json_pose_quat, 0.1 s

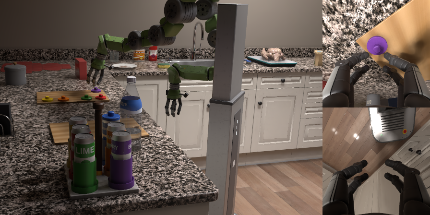R 246 -201 808, 0 0 -100, 12 99 0, 40, tips 18 -28 147, 18 28 146, -18 28 146, -18 -28 146. L 693 -41 975, 29 3 -96, -8 100 0, 33, tips 18 25 147, 18 -25 147, -18 -25 147, -18 25 147. Base. Camera -575 1971 1471, 37 -89 -26, -92 -39 3
{"right": {"position": [0.246, -0.201, 0.808], "rotation": [0.001, 0.061, 0.998, -0.001], "gripper": 0.040, "thumb": [0.018, -0.028, 0.147], "index": [0.018, 0.028, 0.146], "middle": [-0.018, 0.028, 0.146], "ring": [-0.018, -0.028, 0.146]}, "left": {"position": [0.693, -0.041, 0.975], "rotation": [0.150, -0.041, 0.988, 0.007], "gripper": 0.033, "thumb": [0.018, 0.025, 0.147], "index": [0.018, -0.025, 0.147], "middle": [-0.018, -0.025, 0.147], "ring": [-0.018, 0.025, 0.147]}, "base": [0.000, 0.000, 0.000]}

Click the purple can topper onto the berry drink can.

{"right": {"rotation": [0.002, 0.061, 0.998, -0.002]}, "left": {"position": [0.692, -0.039, 0.975], "rotation": [0.150, -0.042, 0.988, 0.007], "gripper": 0.034, "thumb": [0.018, 0.025, 0.146], "index": [0.018, -0.025, 0.146]}}
